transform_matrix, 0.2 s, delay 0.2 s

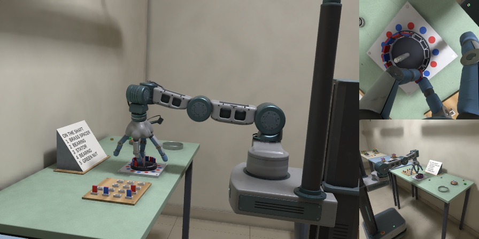R 552 -103 75, 1 -21 -98, -3 98 -21, 2, tips 0 -10 157, 102 0 154, 0 11 158, -103 0 153. Base. Camera 106 1176 456, 22 -96 -16, -97 -23 5
matrix: -0.999 -0.034 0.011 0.552 -0.036 0.978 -0.206 -0.103 -0.004 -0.207 -0.978 0.075; gripper: 0.002; thumb: 0.000 -0.010 0.157; index: 0.102 0.000 0.154; middle: 0.000 0.011 0.158; ring: -0.103 0.000 0.153
base: 0.000 0.000 0.000

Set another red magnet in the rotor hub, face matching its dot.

matrix: -0.999 -0.033 0.011 0.552 -0.034 0.977 -0.209 -0.102 -0.004 -0.209 -0.978 0.067; gripper: 0.000; thumb: 0.000 -0.004 0.155; index: 0.102 0.000 0.153; middle: 0.000 0.002 0.154
